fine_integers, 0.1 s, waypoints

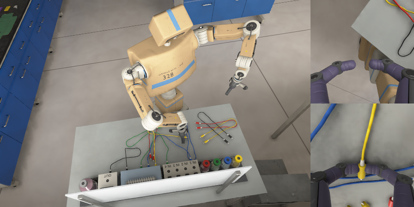R 356 -135 -1, 9 11 -99, -76 65 0, 6, tips 0 -12 128, 0 11 129. L 337 295 171, -13 -3 -99, 24 -97 0, 21, tips 0 19 130, 0 -19 131. Base. Camera 768 -542 1312, -50 26 -83, 58 81 -9
35630,-13501,-120,-12642,27406,906,606,0,-1189,12824,0,1076,12878,33714,29500,17126,30938,3748,-2092,2143,0,1941,13015,0,-1862,13062,0,0,0

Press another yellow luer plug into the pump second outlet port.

35922,-13917,5723,-10142,28164,1089,0,0,582,11626,0,-1721,10811,33761,29562,17092,30948,3752,-2092,2158,0,1956,13026,0,-1887,13075,21,37,-2
